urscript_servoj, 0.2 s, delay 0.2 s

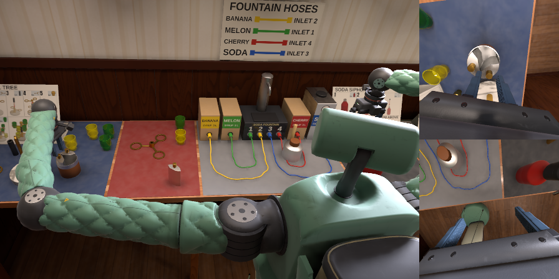R joints -4 119 16 132 119 -79 44, 510 -387 338, 0 0 -100, 0 -100 0, 110. L joints 84 78 -81 71 -92 92 -121, 713 871 147, 0 0 -100, -92 40 0, 34. Torso joints 664. Base. Camera -377 442 1020, 77 -17 -61, -17 -98 5
servoj([-0.0661, 2.0789, 0.2866, 2.2958, 2.0847, -1.3806, 0.7676]) # right
rq_move(0) # right
servoj([1.4631, 1.3651, -1.4161, 1.2312, -1.6052, 1.6045, -2.1185]) # left
rq_move(177) # left
set_torso([0.664])
set_base([0.000, 0.000, 0.0000])

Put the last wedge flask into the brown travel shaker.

servoj([-0.0670, 2.0795, 0.2871, 2.2955, 2.0850, -1.3802, 0.7676]) # right
servoj([1.4656, 1.4125, -1.3775, 1.4586, -1.6000, 1.6567, -1.5297]) # left
set_base([0.000, 0.000, 0.0004])
